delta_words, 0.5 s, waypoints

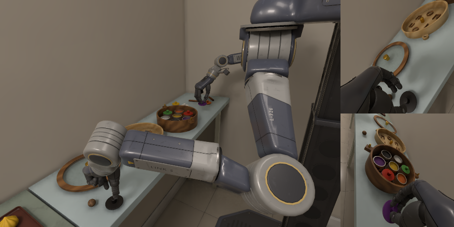R 167 365 1020, -1 100 0, -95 -1 -31, 5, tips 15 36 124, 25 57 126, 6 55 125, -10 42 57, -22 41 52. L -183 392 403, 0 100 0, 60 0 -80, 32, tips 15 -23 125, 23 -70 126, 7 -70 125, -10 -40 66, -21 -39 59. Base. Camera 448, -2 39 92, 100 5 0

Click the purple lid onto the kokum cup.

R left 70 up 25 near 99 tipaway 0 close 5t502522492i497489496m500491495r500500499l500500500 L right 0 open 1t500500500i500500500m500500500r500500500l500500500 B500500500
